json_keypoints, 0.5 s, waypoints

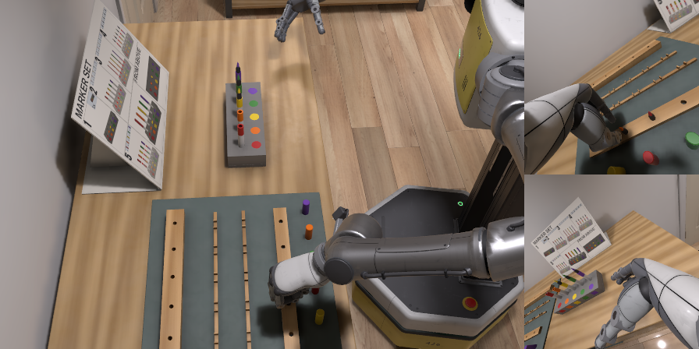R 526 -186 140, -2 90 -43, 91 -16 -38, 104, tips 9 -10 133, 25 112 135, 6 113 135, -11 113 131. L 476 556 71, 0 -1 -100, -96 -27 0, 9, tips 16 -32 134, 17 -69 136, 7 -47 80, -11 -44 71. Base. Camera 460 1104 1145, 8 -62 -78, -99 -13 0
{"right": {"points": [528.0, -294.4, 190.7, 469.6, -175.9, 162.9, 582.4, -195.8, 116.2], "thumb": [8.8, -10.0, 133.1], "index": [24.8, 112.3, 134.9], "middle": [6.5, 112.7, 135.3], "ring": [-11.4, 113.1, 131.3]}, "left": {"points": [476.2, 556.9, 190.9, 461.9, 552.2, 70.9, 490.1, 560.2, 70.8], "thumb": [15.5, -32.2, 134.2], "index": [16.8, -68.8, 135.8], "middle": [7.0, -46.7, 79.9], "ring": [-10.6, -43.6, 71.1]}, "base": [0.0, 0.0, 0.000]}

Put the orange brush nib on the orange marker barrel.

{"right": {"points": [528.1, -294.4, 190.6, 469.7, -175.8, 162.8, 582.5, -195.8, 116.2], "index": [24.9, 112.2, 134.9], "middle": [6.5, 112.7, 135.4], "ring": [-11.4, 113.0, 131.4]}, "left": {"points": [478.6, 550.7, 164.3, 465.0, 547.1, 44.3, 493.3, 555.1, 44.4], "thumb": [15.3, -32.0, 133.8], "index": [16.8, -67.2, 135.7], "middle": [6.9, -46.7, 79.7], "ring": [-10.6, -43.6, 71.2]}}
